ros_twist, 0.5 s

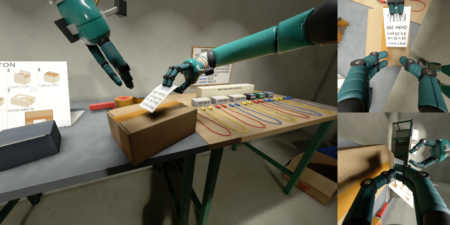R 480 -304 191, -1 94 -35, -1 35 94, 0, tips 0 -4 144, 12 8 146, -12 8 146. L 475 -160 223, 13 -47 -87, -99 -2 -14, 26, tips 0 22 146, 12 -21 147, -12 -21 146. Base. Head -39 23. Camera 180 -58 262, 72 -58 -39, -63 -78 0

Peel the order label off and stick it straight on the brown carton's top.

right_twist: {linear: {x: -0.001, y: -0.010, z: -0.052}, angular: {x: -0.24, y: 0.00, z: 0.01}}
right_gripper: {position: 0.000}
right_thumb: {thumb_x: 0.000, thumb_y: 0.000, thumb_z: 0.000}
right_index: {index_x: 0.000, index_y: 0.000, index_z: 0.000}
right_middle: {middle_x: 0.000, middle_y: 0.000, middle_z: 0.000}
left_twist: {linear: {x: 0.000, y: 0.000, z: 0.000}, angular: {x: 0.00, y: 0.00, z: 0.00}}
left_gripper: {position: 0.026}
left_thumb: {thumb_x: 0.000, thumb_y: 0.000, thumb_z: 0.000}
left_index: {index_x: 0.000, index_y: 0.000, index_z: 0.000}
left_middle: {middle_x: 0.000, middle_y: 0.000, middle_z: 0.000}
cmd_vel: {linear: {x: 0.000, y: 0.000}, angular: {z: 0.000}}
head: {pan: 0.00, tilt: 0.00}
